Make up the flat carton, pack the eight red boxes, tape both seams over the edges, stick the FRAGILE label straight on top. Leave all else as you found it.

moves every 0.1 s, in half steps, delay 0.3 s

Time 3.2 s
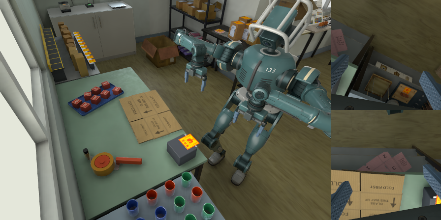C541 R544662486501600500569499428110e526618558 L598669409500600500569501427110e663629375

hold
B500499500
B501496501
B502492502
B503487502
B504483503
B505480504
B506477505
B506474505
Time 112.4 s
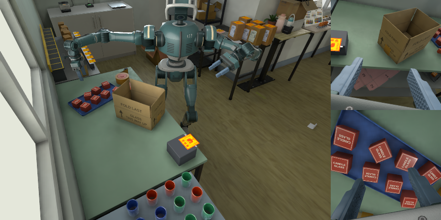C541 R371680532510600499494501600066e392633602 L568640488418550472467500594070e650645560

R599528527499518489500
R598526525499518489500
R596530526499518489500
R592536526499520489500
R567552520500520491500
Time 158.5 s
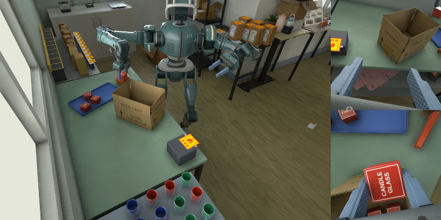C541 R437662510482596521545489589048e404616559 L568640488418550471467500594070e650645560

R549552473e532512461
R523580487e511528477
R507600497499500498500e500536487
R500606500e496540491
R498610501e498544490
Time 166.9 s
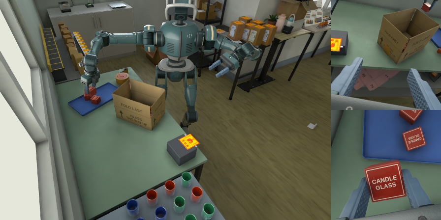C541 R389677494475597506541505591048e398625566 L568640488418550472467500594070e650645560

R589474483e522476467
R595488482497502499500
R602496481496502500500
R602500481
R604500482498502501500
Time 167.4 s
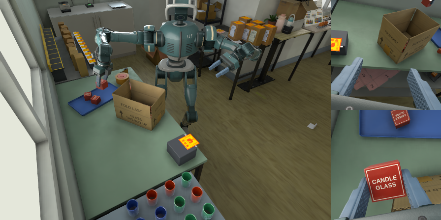C541 R414662490473596503542509590048e404617557 L568639488418550472467500594070e650645560

R602500481496502502500e544480453
R597506481e545484455
R585518484497500499500e540494459
R557548489e526508470
R526576494498500501500
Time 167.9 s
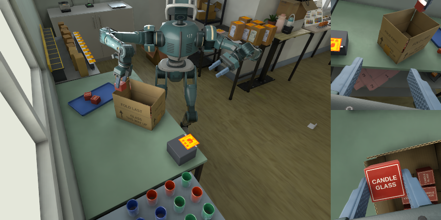C541 R442662485471596500544513589048e415613545 L568640488418550472467500594070e650645560

R507594497
R499602498
R497604499
R497602499e502534490
R497598499
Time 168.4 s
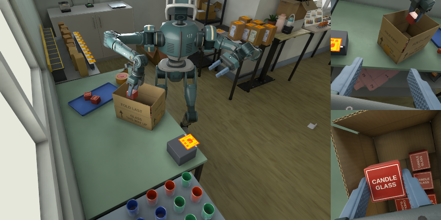C541 R453680484471596499544514589048e419620539 L568640488418550472467500594070e650645560

R499592498
R500578500
R500556500
R500528500
R500508500
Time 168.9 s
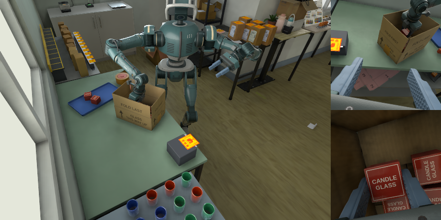C541 R452705483471596500544514589048e420629536 L568640488418550472467500594070e650645560

R498504501500500500497
hold
hold
hold
R500500500
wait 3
R500500500500500500507
hold
hold
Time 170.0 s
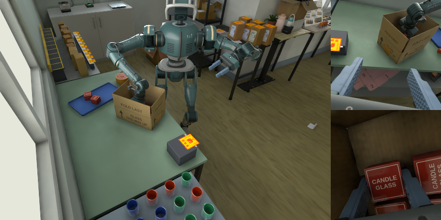C541 R452712483471596500544514589048e421632535 L568640488418550472467500594070e650645560

hold
R500484500
R500446500
R501412502499500498500
R501398502
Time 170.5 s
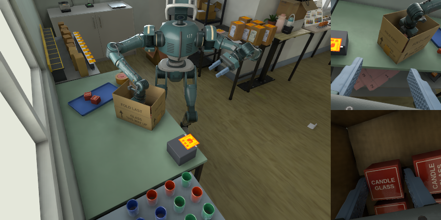C541 R452712483471596500544514589055e421632535 L568640488418550472467500594070e650645560

R501396502e495452513
R503396501
R503396501
R501398502
R492408506503500501511
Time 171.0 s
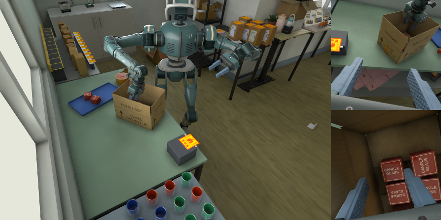C541 R453684484471596499544514589055e418621539 L568640488418550472467500594070e650645560

R472434515504500503500
R447466525504498505500e473486532
R424498536505498506500e458500546
R412514543508496507500
R405520547508496507500
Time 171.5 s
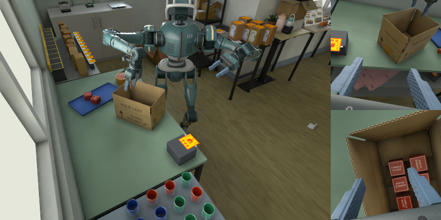C541 R448664486470595500543513589066e417614542 L568640488418550472467500594070e650645560

R405522547508496507500
R407522546508496507500
R410524544508498507500
R416532542509498509500
R421544539509496509500
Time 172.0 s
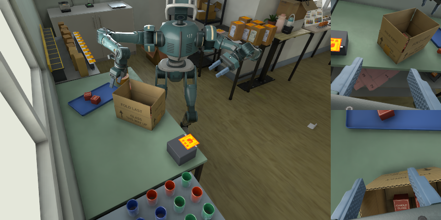C541 R421669499464593506539510592066e402620560 L568640488418550472467500594070e650645560

R428556536509494509500e481524540
R434568533511494510500e488518530
R441576530511496510500
R444580526510496511500
R444582526510494511500
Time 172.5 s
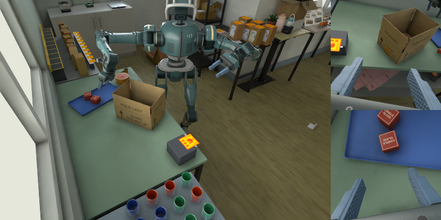C541 R402680508457589511535506594066e396626570 L568639488418550472467500594070e650645560

R454570524508494507500
R477536513504498505500
R495508503501500502500
hold
hold
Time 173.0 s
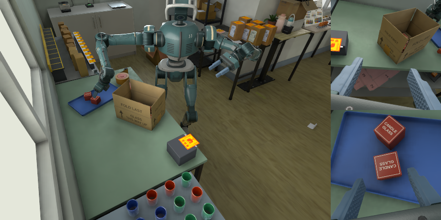C541 R388701515449584517531500595066e395632574 L568640488418550472467500594070e650645560

hold
R474524510
R451550518
R461562516
R487556506
R502532499
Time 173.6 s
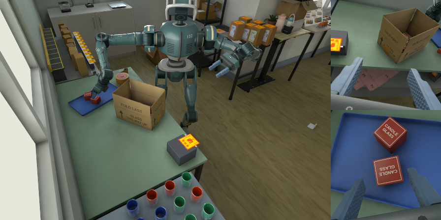C541 R384704516448584517531500595066e394633575 L568640488418550472467500594070e650645560

R502510499
hold
R500500500500500500480
hold
hold
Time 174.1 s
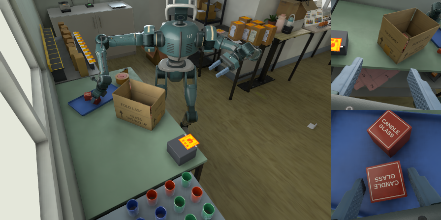C541 R380714518448584517531500595066e394635574 L568640488418550472467500594070e650645560

hold
hold
hold
R500500500500500500497
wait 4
R502454499
R508408498
R527396496502504499500
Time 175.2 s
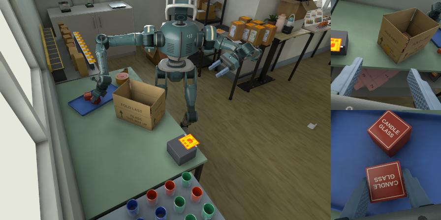C541 R380714518448584517531500595048e394635574 L568640488418550472467500594070e650645560

R545404492504506498500
R558412486505506497500
R565414487505506497500
R567414486505506497500
R568416486507506497500e519458456
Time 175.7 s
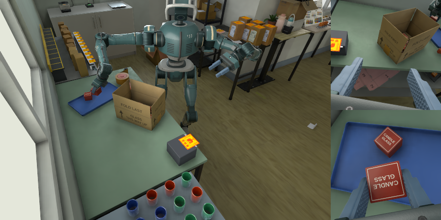C541 R389689516450584520534498594048e394632575 L568640488418550472467500594070e650645560

R572424484507506497500e528432452
R576434482505508497500e537420452
R582448481504508500500e541432452
R590464480504506498500e546446447
R598482478505504497500e550460441
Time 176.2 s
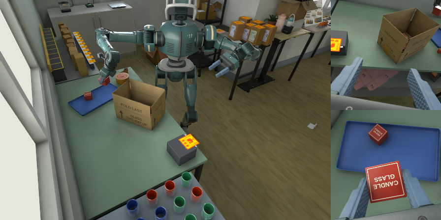C541 R407669512453584527538492592048e399622566 L568640488418550472467500594070e650645560

R604494476505504497500e554472437
R604504476504504498500e557482438
R598512478503504496500e557490442
R570536485
R540566492
